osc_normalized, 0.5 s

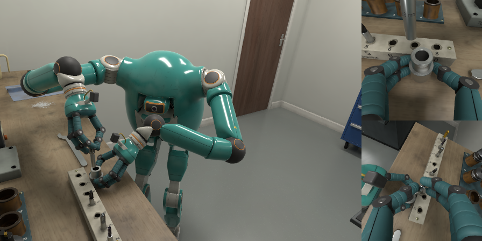R 598 -53 147, 45 50 -74, 88 -39 27, 6, tips 0 -13 145, 12 5 144, -12 15 147. L 582 -56 27, 63 -56 -54, -66 -75 0, 33, tips 0 25 145, 12 -25 146, -12 -26 146. Camera 1144 271 539, -89 -14 -44, -19 98 8

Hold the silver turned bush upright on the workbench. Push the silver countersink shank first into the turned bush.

[-0.090, -0.012, -0.027, -0.001, 0.010, 0.058, 1.00, 0.000, 0.000, 0.000, 0.000, 0.000, 0.000, 0.000, 0.000, 0.000, 0.000, -0.001, 0.000, 0.000, 0.000, 0.000, 0.71, 0.000, 0.000, 0.000, 0.000, 0.000, 0.000, 0.000, 0.000, 0.000]
